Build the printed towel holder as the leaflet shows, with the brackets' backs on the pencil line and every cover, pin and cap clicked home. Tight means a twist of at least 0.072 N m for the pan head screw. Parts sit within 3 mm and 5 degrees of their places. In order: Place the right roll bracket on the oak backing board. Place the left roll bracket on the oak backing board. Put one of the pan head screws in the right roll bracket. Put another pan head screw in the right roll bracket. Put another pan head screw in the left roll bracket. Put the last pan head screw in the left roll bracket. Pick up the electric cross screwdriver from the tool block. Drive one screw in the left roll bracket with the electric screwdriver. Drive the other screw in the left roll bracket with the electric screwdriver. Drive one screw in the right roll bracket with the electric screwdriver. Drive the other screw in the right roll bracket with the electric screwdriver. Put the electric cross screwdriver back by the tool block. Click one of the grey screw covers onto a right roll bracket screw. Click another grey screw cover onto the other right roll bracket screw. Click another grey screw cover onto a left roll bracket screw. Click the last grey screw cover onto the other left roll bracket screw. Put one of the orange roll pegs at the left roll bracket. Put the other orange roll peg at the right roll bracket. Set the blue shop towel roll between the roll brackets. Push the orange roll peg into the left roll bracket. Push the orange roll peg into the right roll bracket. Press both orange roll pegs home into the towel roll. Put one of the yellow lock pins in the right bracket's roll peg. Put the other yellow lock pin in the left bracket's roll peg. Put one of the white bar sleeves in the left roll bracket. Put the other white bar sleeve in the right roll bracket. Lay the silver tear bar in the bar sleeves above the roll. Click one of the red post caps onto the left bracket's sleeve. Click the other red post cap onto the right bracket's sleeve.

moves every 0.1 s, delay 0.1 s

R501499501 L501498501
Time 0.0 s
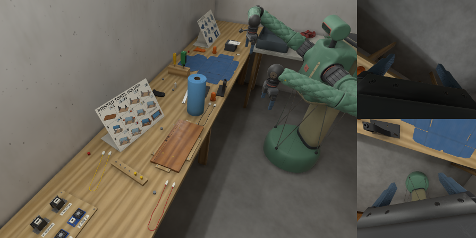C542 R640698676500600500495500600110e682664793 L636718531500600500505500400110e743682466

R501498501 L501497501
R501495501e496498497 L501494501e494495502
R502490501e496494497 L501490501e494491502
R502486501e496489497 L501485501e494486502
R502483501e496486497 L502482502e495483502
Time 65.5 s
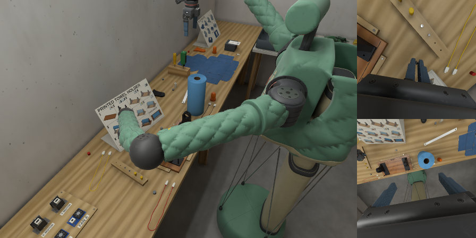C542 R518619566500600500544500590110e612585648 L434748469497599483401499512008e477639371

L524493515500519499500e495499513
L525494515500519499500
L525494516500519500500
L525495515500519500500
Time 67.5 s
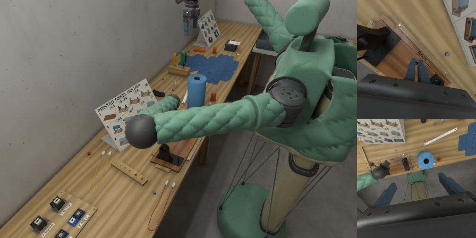C542 R518619566500600500544500590110e612585648 L485743500483598499496500600008e472634390

L527502514500519500500
L526502513500519500500
L527502514500520500500e496501524
L526503514500519500500e495500523
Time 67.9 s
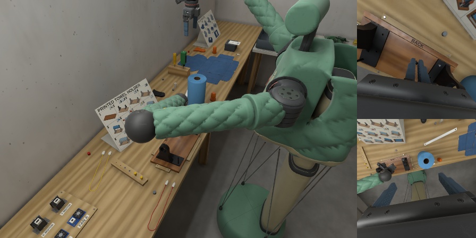C542 R518619566500600500544500590110e612586648 L496745506483598504524500597008e470634398

L526504514500519500500e496503523
L526504513501520500500e497502522
L526508512500520500500
L524507513500519500500
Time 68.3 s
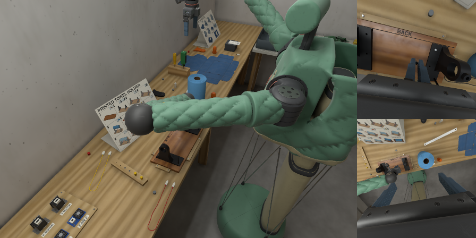C542 R518620566500600500544500590110e612585648 L506747512485598509550500586008e469634407

L524510513500519500500
L523512511500519500500
L519513509500517500500
L514514507500515500500
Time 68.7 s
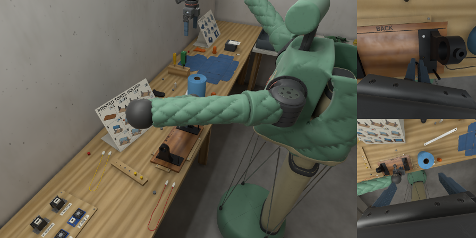C542 R518619566500600500544500590110e612585648 L516752517487598512572501569008e468636416

L510513505500512500500
L507510503500509500500
L504505500
L502501499
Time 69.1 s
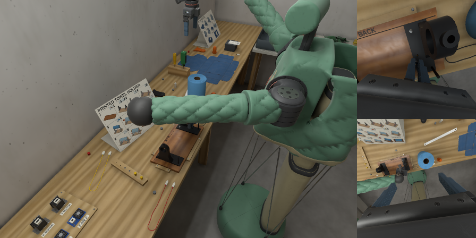C542 R518619566500600500544500590110e612585648 L519757520489598514582501557008e468639420

hold
hold
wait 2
L500500498
hold
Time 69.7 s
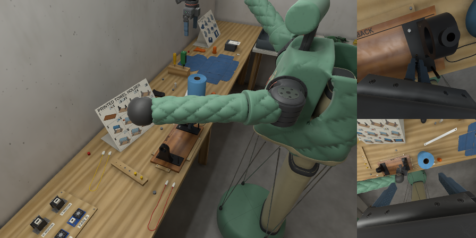C542 R518619566500600500544500590110e612585648 L519757519490598514582501557008e468639420

L500499498
hold
hold
L501504499500501500500
L501507499
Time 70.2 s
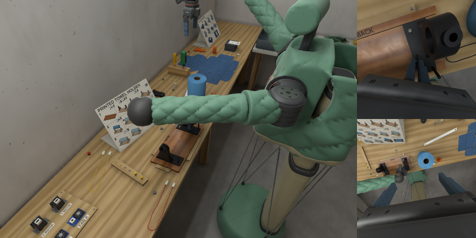C542 R518619566500600500544500590110e612585648 L519758519490598514582501557008e468639420

L501506499
hold
hold
hold
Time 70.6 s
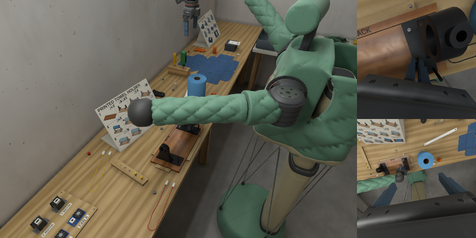C542 R518619566500600500544500590110e612585648 L519760519490598514583501556008e468640421

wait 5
L499500501
L497501504
L496501506
L497501505
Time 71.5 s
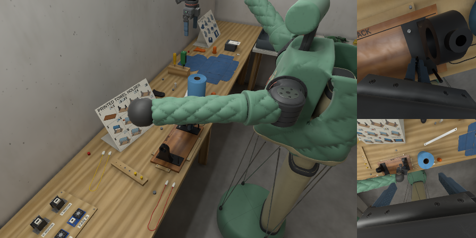C542 R518619566500600500544500590110e612585648 L518760521490598514583501556008e468641422

L499502502
L500503500
L501503499501500500500
L501503499
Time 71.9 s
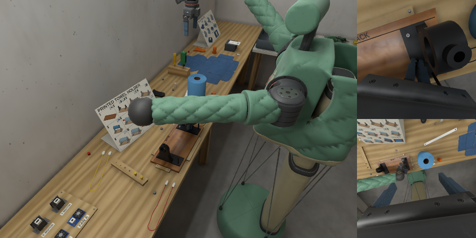C542 R518619567500600500544500590110e612585648 L517762522490598514583501556008e468642423

hold
hold
hold
L500500499
L500500499500500500509
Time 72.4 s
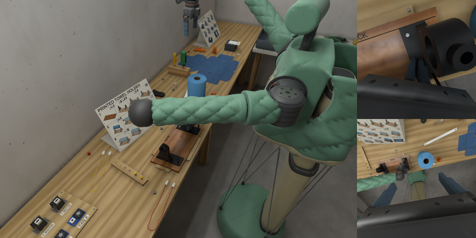C542 R518619566500600500544500590110e612585648 L517763522490598515583500556008e468642422

L501500498
hold
hold
hold
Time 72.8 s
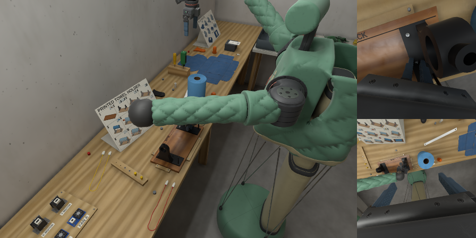C542 R518619566500600500544500590110e612585648 L517763522490598514583500556017e468643422

hold
L500488498
L497477494500498500500
L490471484500493500500
L482473472500487500500
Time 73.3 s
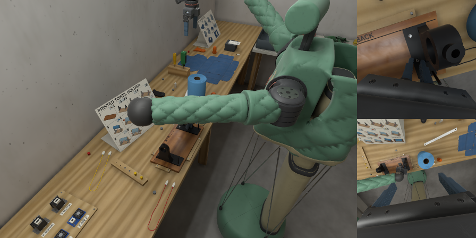C542 R518619567500600500544500590110e612585648 L516756519489598514580500560017e468637418

L471477464500484500500e504483455
L464482462500483500500
L459487464500483500500
L458490466500484500500
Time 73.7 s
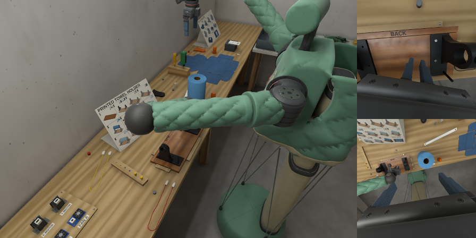C542 R518619566500600500544500590110e612585648 L501748505486598511564500577017e470631397

L456492466500483500500e511503451
L457494467500483500500e513513452
L457496467499484500500e512510460
Re494505499 L456497467499484500500
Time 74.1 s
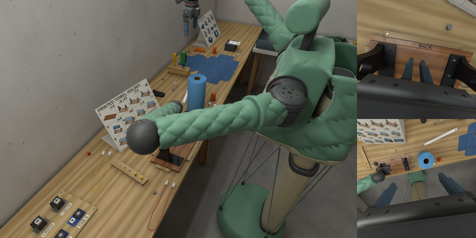C542 R518620566500600500544500590110e612585648 L483747491485599508543500590017e476634376

L455495468500483501500e510498475
L457501467500483501500
L455497468500483501500
L457502468500483500500
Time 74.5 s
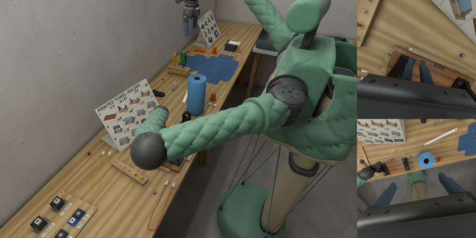C542 R518619566500600500544500590110e612584648 L463746477483598504520500598017e481633363

L456501469500483500500
L456503468500483500500e505502491
L457504468500484501500e503503495
L458506469499484501500e501505498
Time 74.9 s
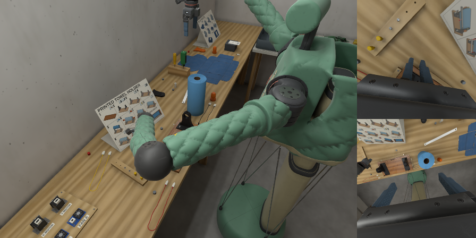C542 R518619566500600500544500590110e612585648 L444748464483599500496499600017e485634356

L461508471499484500500e499508501
L464511472500485500500e498507503
L470513475500488501500
L477512480500491501500
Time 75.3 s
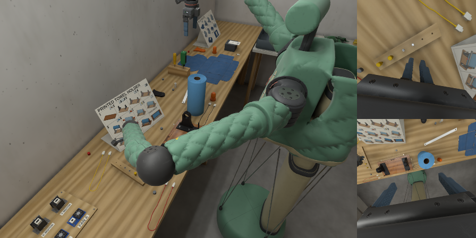C542 R518619566500600500544500590110e612585648 L429753452483599496475500597017e486636354

L486509486500494501500
L491505491500496501500
L497501497
L500499500
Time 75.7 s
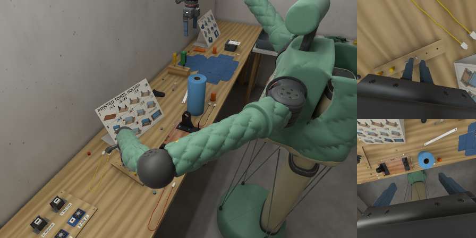C542 R518619566500600500544500590110e612585648 L424756448483598495469499595017e486638354

hold
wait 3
L502498501
L503498502
hold
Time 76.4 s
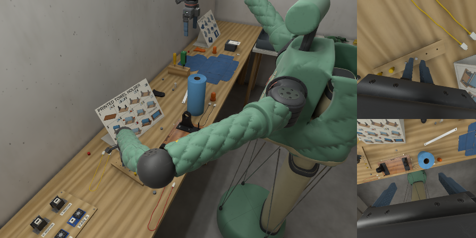C542 R518619566500600500544500590110e612585648 L424756448483598495469499595017e486638354

hold
hold
L501498500
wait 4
L500506500
L499514500500500499500
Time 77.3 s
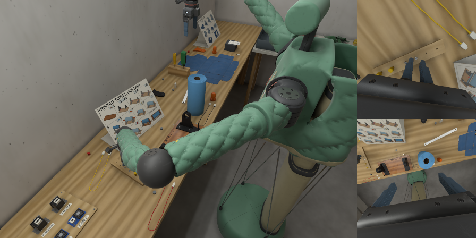C542 R518619566500600500544500590110e612585648 L424756448483598495469499595017e486639354

L500517500
L500513500e492507515
L501511500
L502507500
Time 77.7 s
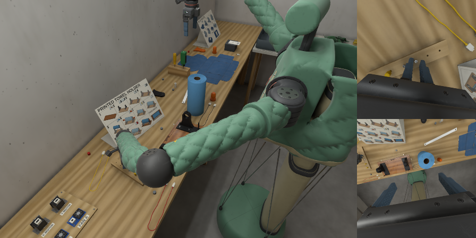C542 R518619566500600500544500590110e612585648 L423764448484599495469500595017e484641357

L503504500
hold
hold
L501498500499500500496
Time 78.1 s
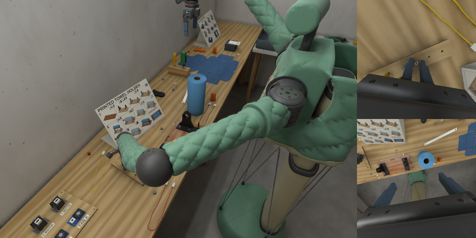C542 R518619566500600500544500590110e612585648 L423766448484599495469500595017e484642357

hold
hold
L501498500500500501497
hold
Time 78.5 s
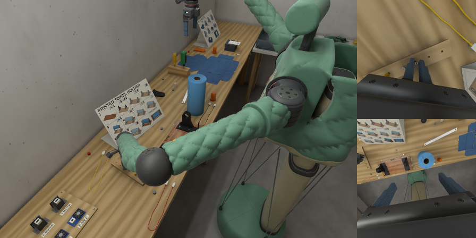C542 R518619566500600500544500590110e612585648 L423766448484599494469500595010e484642358

L501498500500500500497
hold
hold
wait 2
L502488500
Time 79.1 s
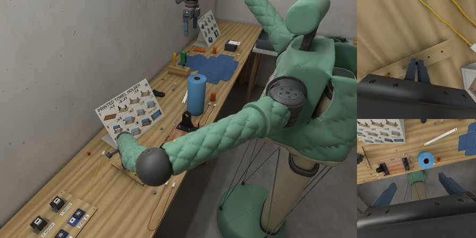C542 R518619566500600500544500590110e612585648 L423766448484599494469500595008e484642358

L502478501500499500500
L504468506500496500500
L509465513500493500500e496488506
L520467522500489500500e493489511
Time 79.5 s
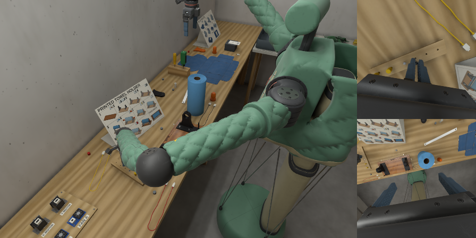C542 R518619566500600500544500590110e612585648 L424755450484599494464500593008e485637356

L534476528500486500500e492494515
L543485531500484500500e490498519
L546492530500483500500e489502521
L548497529500483500500e488503525
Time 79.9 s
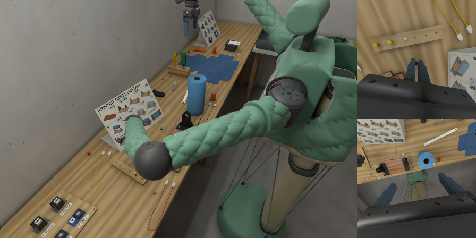C542 R518619566500600500544500590110e612585648 L440748462486599491444500583008e483635360

L548500528500483500500
L550502528500483500500
L549503527500483499500
L550506526500483499500
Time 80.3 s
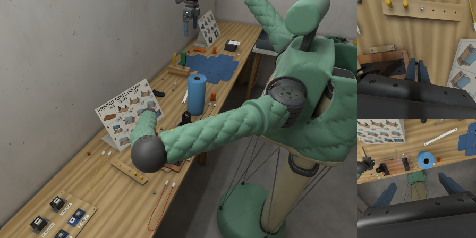C542 R518619566500600500544500590110e612585648 L460749474488599488426500567008e479637368

L547508524500484500500e488512531
L538512515500486500500
L528513507500487500500
L518514499500490500500
